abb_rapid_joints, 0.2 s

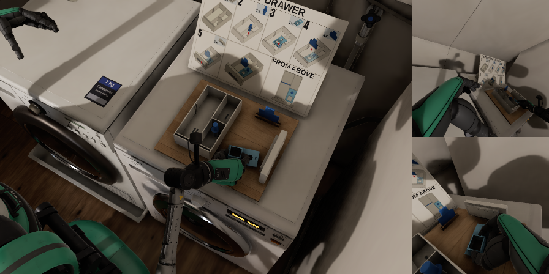R joints 24 34 -20 115 -3 -73 110, 605 -253 33, 67 33 -67, 44 -90 0, 19, tips 15 23 124, 16 71 125, 6 43 69, -10 40 62, -21 40 56. L joints 21 33 38 118 94 -91 36, 433 299 248, 6 -90 -44, -99 0 -12, 96, tips 15 12 123, 21 -106 124, 4 -106 125, -13 -107 122, -28 -104 102. Torso joints 215. Base. Camera 222 -512 978, 34 33 -88, 66 -75 -2
T_ROB_R: MoveAbsJ [23.8,34.2,-20.0,114.7,-3.5,-73.4,110.3], vmax, fine, tool0;
T_ROB_R: g_MoveTo 18.7;
T_ROB_R: Set_thumb [15.2,23.3,123.9];
T_ROB_R: Set_index [15.7,70.9,124.9];
T_ROB_R: Set_middle [6.0,43.2,69.2];
T_ROB_R: Set_ring [-9.6,39.9,61.5];
T_ROB_R: Set_little [-20.8,40.0,55.6];
T_ROB_L: MoveAbsJ [20.6,33.1,37.5,118.3,93.9,-90.5,35.5], vmax, fine, tool0;
T_ROB_L: g_MoveTo 96.0;
T_ROB_L: Set_thumb [15.0,12.0,123.1];
T_ROB_L: Set_index [21.1,-105.7,124.2];
T_ROB_L: Set_middle [4.0,-106.2,125.3];
T_ROB_L: Set_ring [-12.6,-106.9,121.5];
T_ROB_L: Set_little [-28.1,-104.4,102.2];
Set_torso [214.8];
Set_base [0.0,0.0,0.0];

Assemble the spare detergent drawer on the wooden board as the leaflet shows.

T_ROB_R: g_MoveTo 3.8;
T_ROB_R: Set_thumb [16.3,40.0,120.1];
T_ROB_R: Set_index [17.0,55.6,121.0];
T_ROB_R: Set_middle [6.0,43.2,65.7];
T_ROB_R: Set_ring [-9.6,39.9,58.0];
T_ROB_R: Set_little [-20.7,40.2,53.2];
T_ROB_L: Set_index [21.1,-105.6,124.2];
